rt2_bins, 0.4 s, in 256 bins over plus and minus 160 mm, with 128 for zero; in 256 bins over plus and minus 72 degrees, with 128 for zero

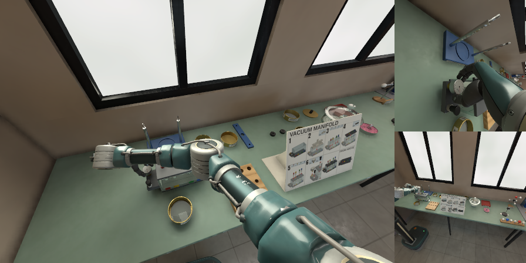R 514 135 106, -21 -21 -96, 89 -45 -10, 41, tips 14 18 125, 24 75 125, 6 74 125, -10 40 60, -22 40 54. Base. Head -12 46. Camera 133 -17 703, 68 -15 -72, -21 -98 0

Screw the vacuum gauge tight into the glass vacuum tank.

0 128 128 128 129 128 134 129 128 127 128 128 129 128 128 130 128 128 128 131 127 128 132 128 128 128 128 128
